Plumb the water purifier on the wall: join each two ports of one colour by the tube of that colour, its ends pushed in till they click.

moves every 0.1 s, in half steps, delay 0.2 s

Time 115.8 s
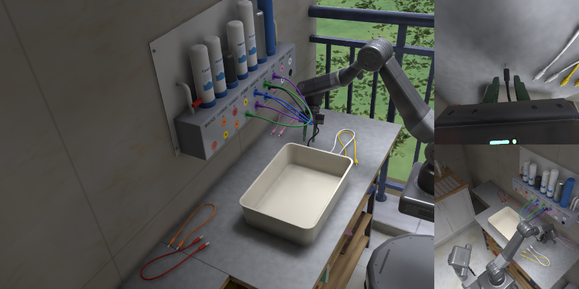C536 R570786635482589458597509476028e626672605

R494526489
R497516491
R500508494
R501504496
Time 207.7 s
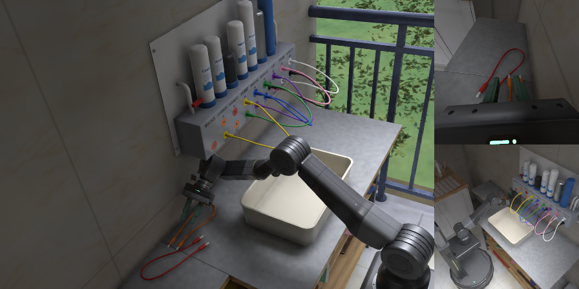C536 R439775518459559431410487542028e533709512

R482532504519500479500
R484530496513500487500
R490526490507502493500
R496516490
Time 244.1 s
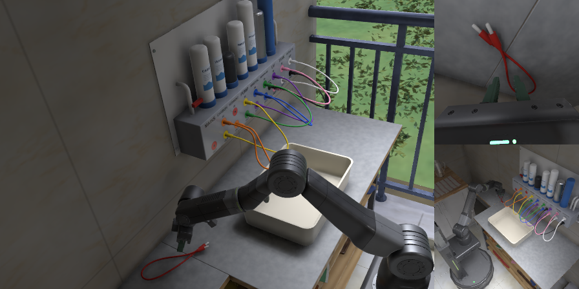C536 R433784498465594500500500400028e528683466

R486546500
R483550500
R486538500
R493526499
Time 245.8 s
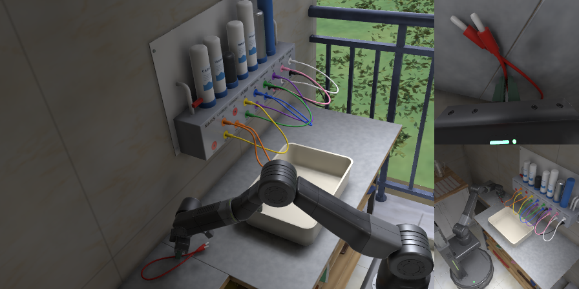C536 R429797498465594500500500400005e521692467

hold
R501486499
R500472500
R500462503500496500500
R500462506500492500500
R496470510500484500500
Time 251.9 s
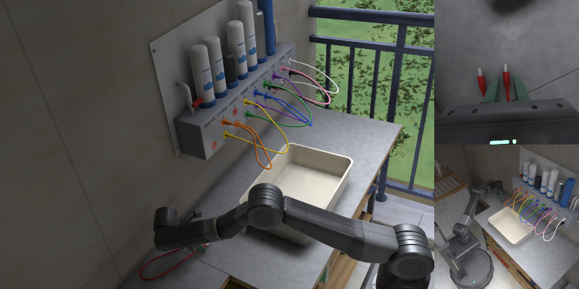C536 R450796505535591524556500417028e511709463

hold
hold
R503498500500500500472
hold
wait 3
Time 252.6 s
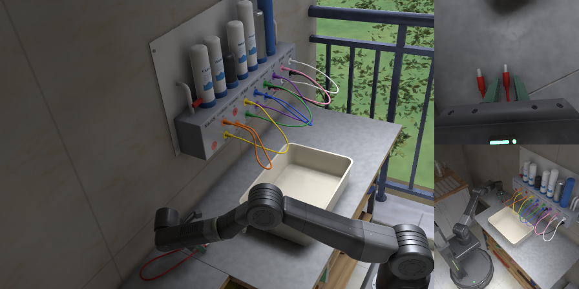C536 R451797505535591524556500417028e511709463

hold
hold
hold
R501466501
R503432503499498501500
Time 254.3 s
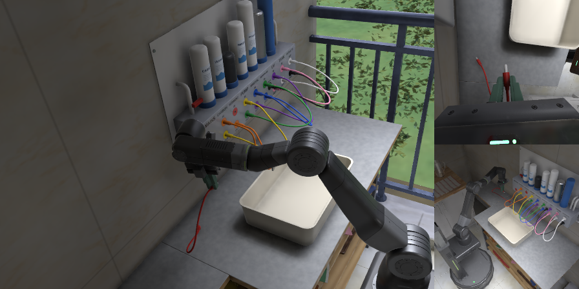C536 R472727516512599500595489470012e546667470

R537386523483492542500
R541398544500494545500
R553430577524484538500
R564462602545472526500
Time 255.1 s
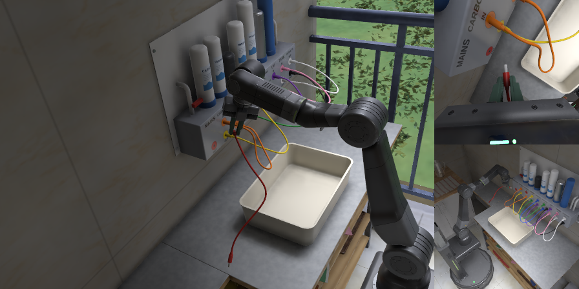C536 R496696545470594517595528515012e579651470

R563496570528438483500
R553502563521438485500
R538512564517440486500
R519520565514446489500
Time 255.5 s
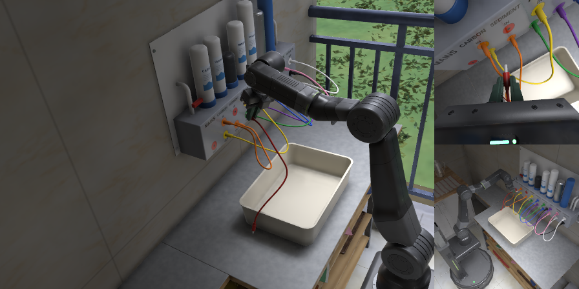C536 R509695560469592524581512557012e583650471

R488528559510464493500
R466530548506480497500
R463526534
R470516521
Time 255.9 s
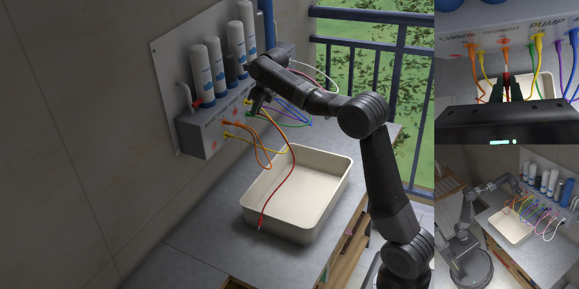C536 R509701575467592522557501582012e577655484

R484506507
hold
hold
R501498499501498499500
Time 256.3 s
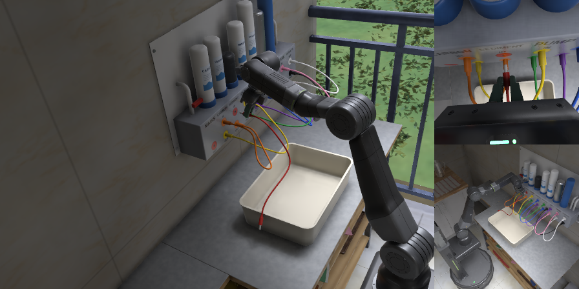C536 R504704578467592522556501583012e573658487

hold
R500498497500500500500
hold
R503498497
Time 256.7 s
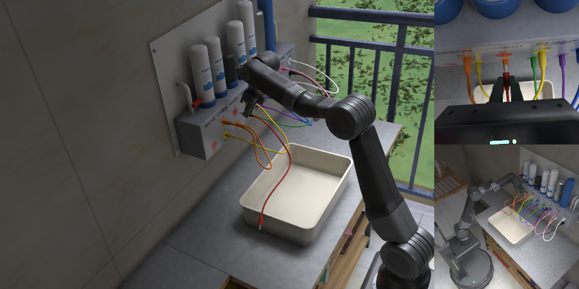C536 R504704578467592522556500583012e573658487

hold
R497498500
R487498507
R480498511500498500500
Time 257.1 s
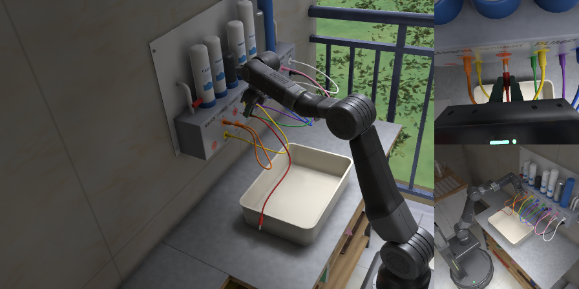C536 R504704578467592522556500583012e573658487

R483500511
R487498507
R489498506
R489498506
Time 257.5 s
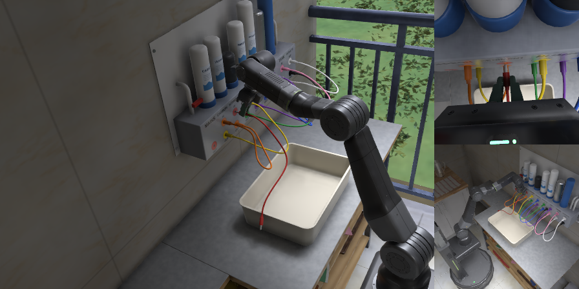C536 R501704581467592522555500583012e570660490

R489498508501500501500
R489498508
hold
hold
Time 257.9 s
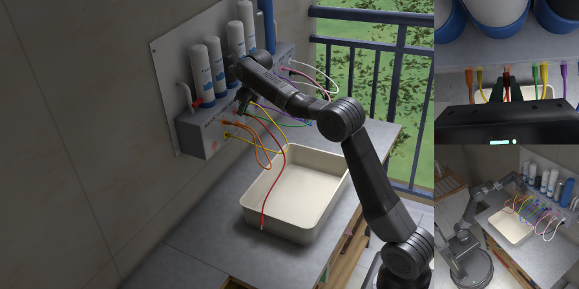C536 R499704582467592521555501584012e567663493

hold
hold
R487498507504502504500
R479498513
R472498517506500506500
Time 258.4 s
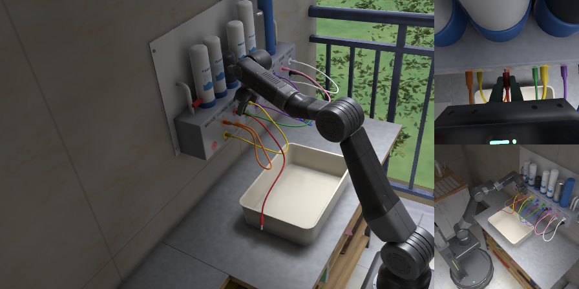C536 R498704582467592521555500583012e567663493

R467498521507500510500
R467498521
R467498521
hold
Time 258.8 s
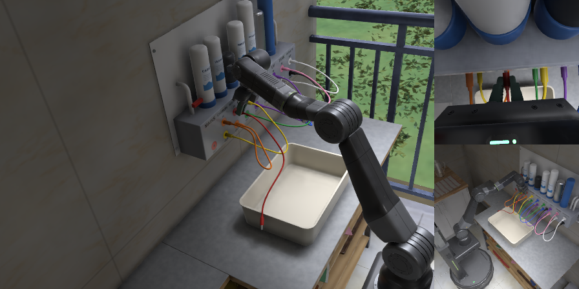C536 R497703582468592521555501583012e565665495

hold
R470500518
R469500519508500511500
hold
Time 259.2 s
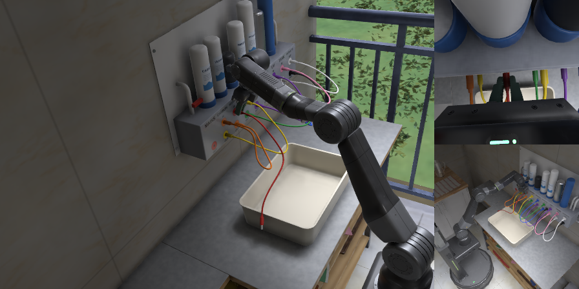C536 R497703583467592521555501583012e565666495

R470500518
hold
hold
R490500507504500504500
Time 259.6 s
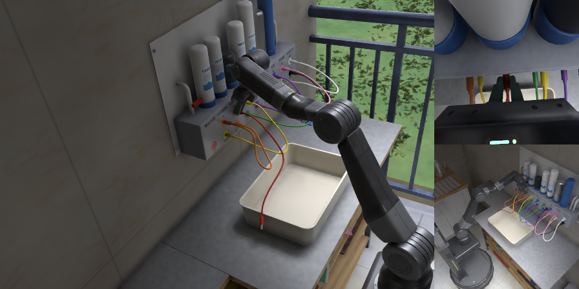C536 R496703583466592521555501583013e564666495

R504500499501500499500
R509500497
R509500494
hold
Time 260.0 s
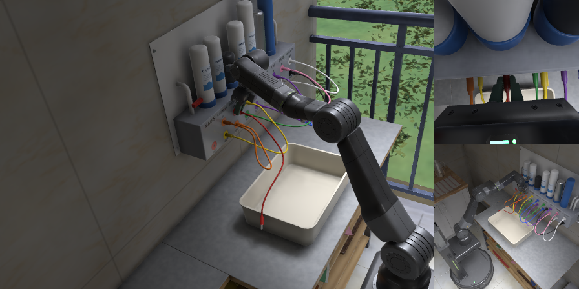C536 R496703583467592522555500583012e565664494

hold
R506500497499500499516
R504500499
R504500499
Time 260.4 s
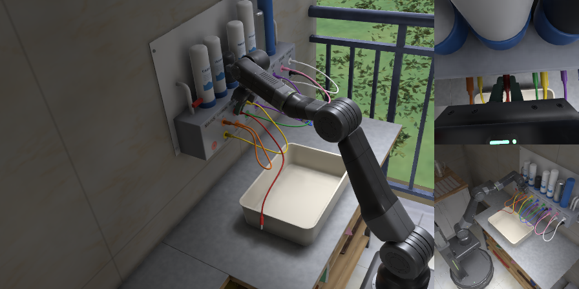C536 R496703583466591522555500583012e566663493

R501500499
R500500497500500497500
hold
hold
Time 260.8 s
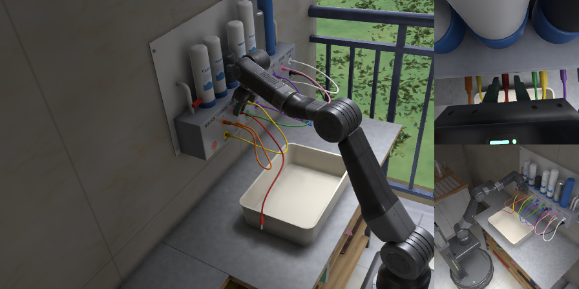C536 R497704584467592522555500583028e566664494

hold
hold
hold
R499498496
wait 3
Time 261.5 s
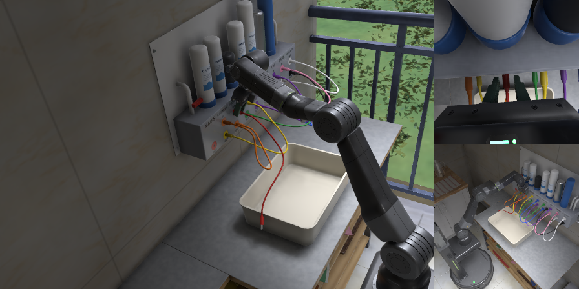C536 R496704583467592522555500583028e566664494

R513464487500498500500
R523430475500494497500
R525418448503480489500
R518434427503466480500
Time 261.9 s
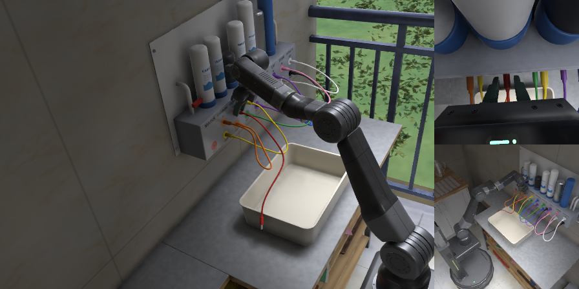C536 R498699582468592521554500584028e567663493

R501472415503454475500
R485512411502444473500
R475540406499440473500
R477552405497442475500
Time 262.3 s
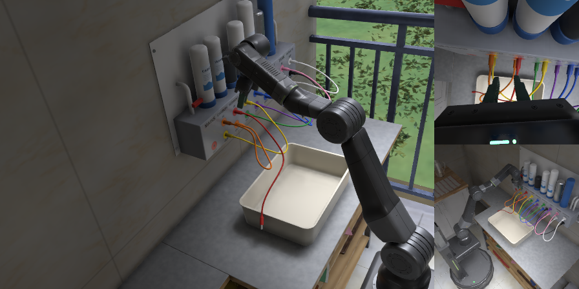C536 R499689566477596516527491596028e566660486

R480566408497444475500
R484580412496444470500
R487594421495448463500
R491602428495452460500
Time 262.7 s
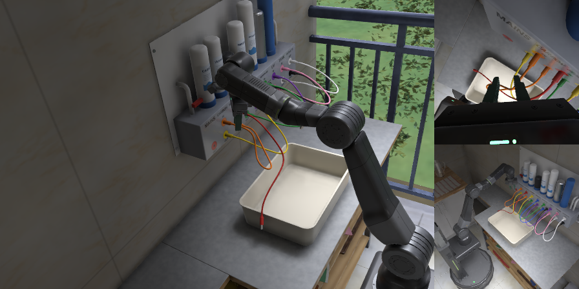C536 R494702546492599507481492598028e564658478

R494608433492454460500
R499608436489458460500
R503608438485462459500
R506606438481466457500
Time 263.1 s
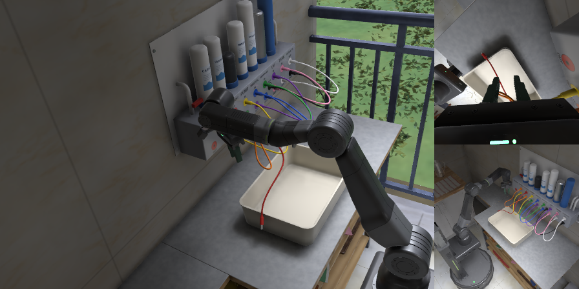C536 R492722532516599504450505586028e556662475

R515602444476472456500
R522596451476478459500
R527582465482486470500
R531568478489492483500
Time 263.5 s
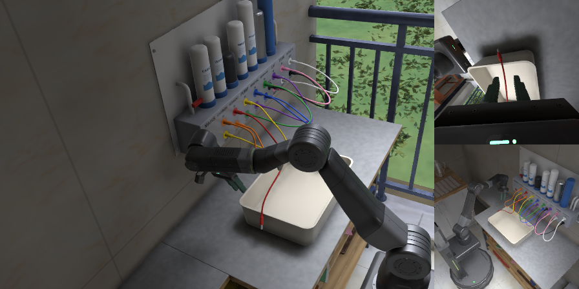C536 R493749518551586497436540565028e538674474

R528550486493496493500
R521534493
R513516499
R506504500
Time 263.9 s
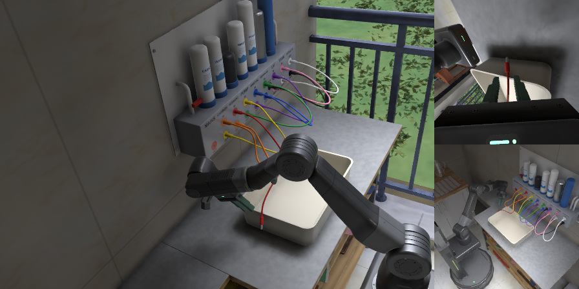C536 R499763513561579494438553558028e535677474

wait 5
R501498501
hold
hold
R503500500
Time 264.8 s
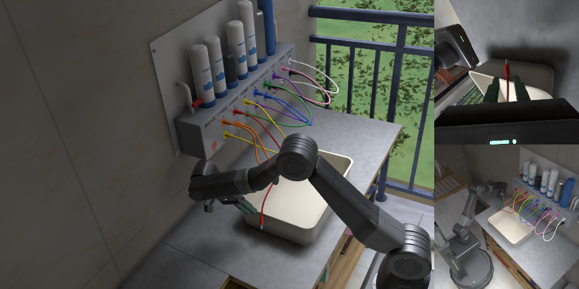C536 R500764513561579494438552558028e536677474

hold
R514514497501502501500
R533542493503506503500
R541554493501506504500
R534544495
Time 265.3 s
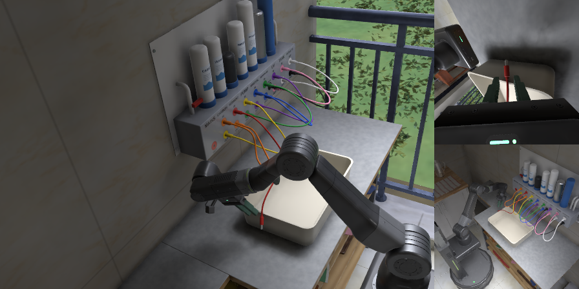C536 R503769512560580493438551560028e536676475

R524528496501500501500
R516518499
R511510500
R506506500
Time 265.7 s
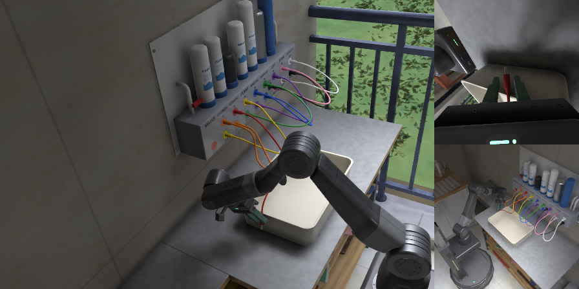C536 R509777511559581493439550561028e537676475

R504502499
hold
hold
hold
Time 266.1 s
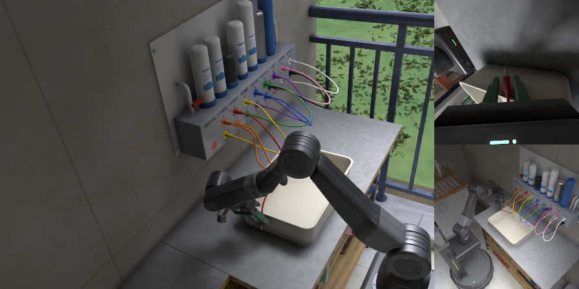C536 R509778511559581493438550561028e537676475

R503498500500500500472
hold
hold
hold
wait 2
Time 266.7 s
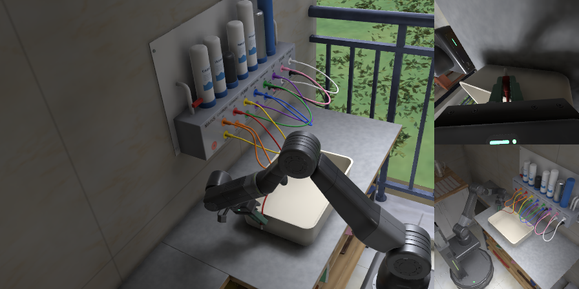C536 R509778512559581493438550561012e537676475

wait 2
R499472499499500501500
R494444497499502504500
R486418489497506511500
R473404481496514521500
R458400480498530538500
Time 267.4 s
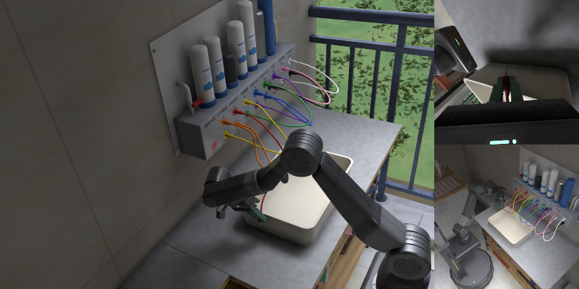C536 R508770511557582492438549561012e542671473

R449404485505544548500
R465424504514548540500
R486446525518546527500
R497456537521544521500
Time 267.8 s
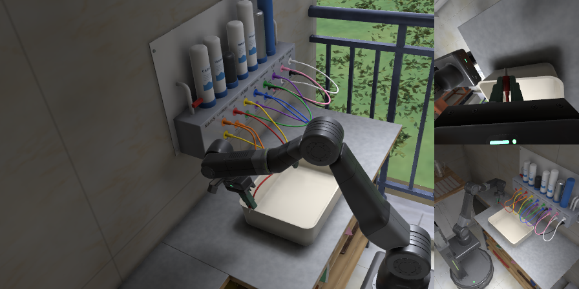C536 R499748508528595484444530577012e557660470

R500456537522544520500
R500454537520546523500
R497452537517546526500
R494450537515544527500
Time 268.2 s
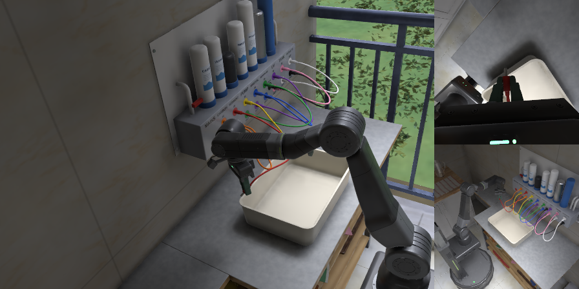C536 R497738516507599493471509595012e567654468

R495450538515544530500
R495454538512544530500
R497456540510544530500
R495458541508544528500
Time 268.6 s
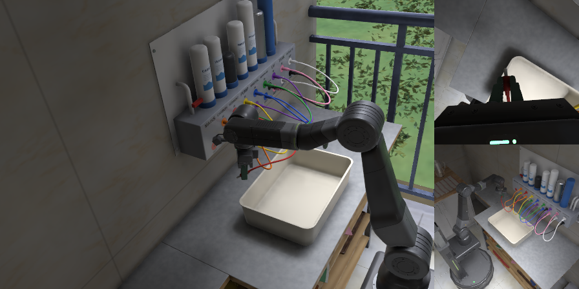C536 R496728524485599505505495600012e577650465

R493458544508544528500
R475466555508544534500
R456476566507542538500
R449494559505528528500
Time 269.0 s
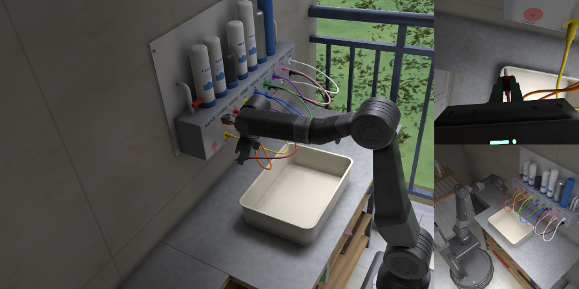C536 R494719534468593520540494592012e582649464

R451508545504512513500
R462514529501504504500
R474514517
R487506507
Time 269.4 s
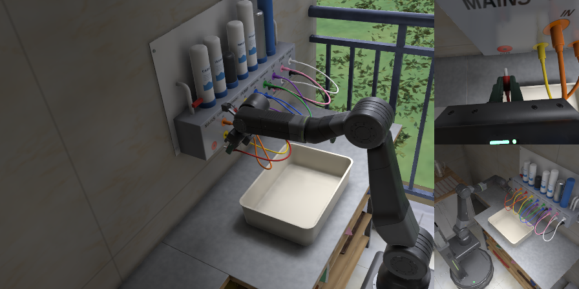C536 R483718546457586529556500583012e575651469

hold
hold
hold
hold
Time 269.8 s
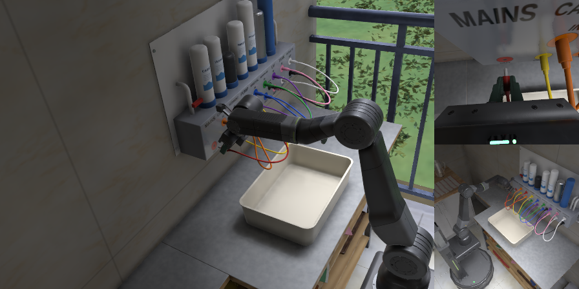C536 R481720548457585529556500583012e574652470

hold
R491498506
R481498513501502501500
R481500513
R487498510
R490498507
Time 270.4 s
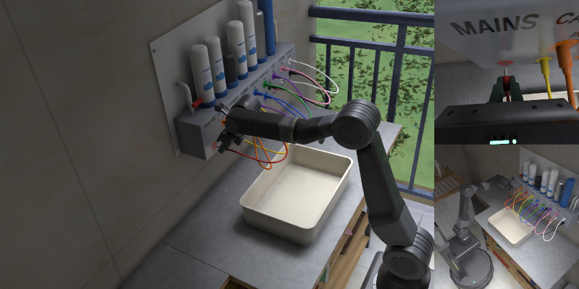C536 R478720550457585530557500582012e571654472

R490498507
R490498507
R489498508
hold
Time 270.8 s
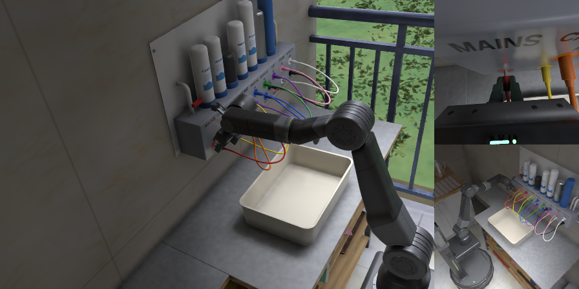C536 R476720551457585530557500582012e568655473

R494498503
hold
hold
R486498508503500506500
R477498514
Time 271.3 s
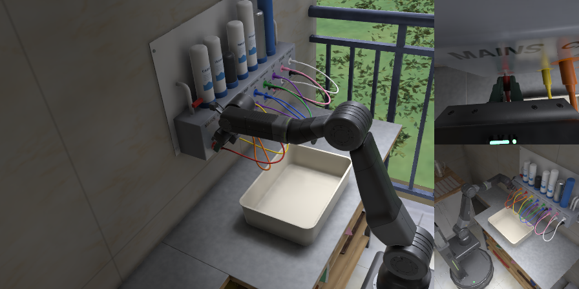C536 R475720552457586529557500582012e568656474

R472498520504500507500
R466498522507500510500
R467496521
hold
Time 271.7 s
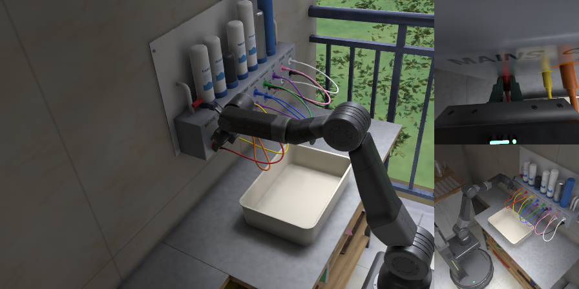C536 R474720552457585529556500583012e566657475

hold
R487498510504500504500
R504498499501500501500
R509498494
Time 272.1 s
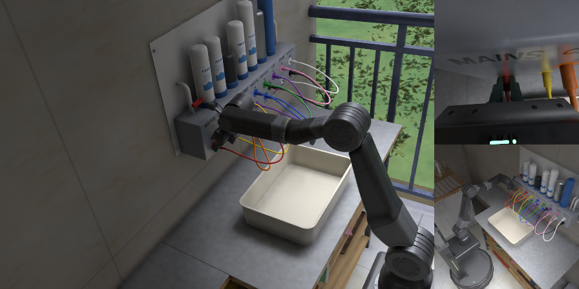C536 R474720552457585529556500583012e566657475

R509498494
R507498496500502500500
hold
hold
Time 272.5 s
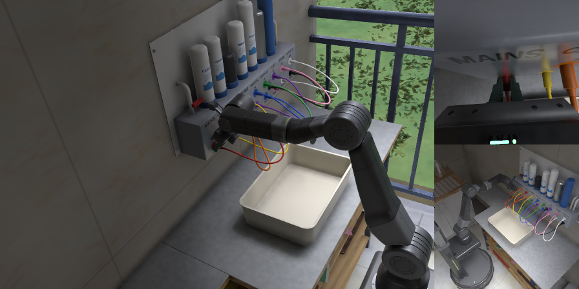C536 R474720552456585530556500583012e568655474

hold
R506498497500500497516
R501498499
R501498499500500500500
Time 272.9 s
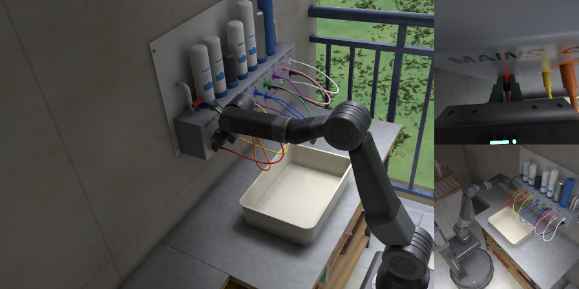C536 R474720552457585530556500583012e568655474

hold
hold
hold
hold
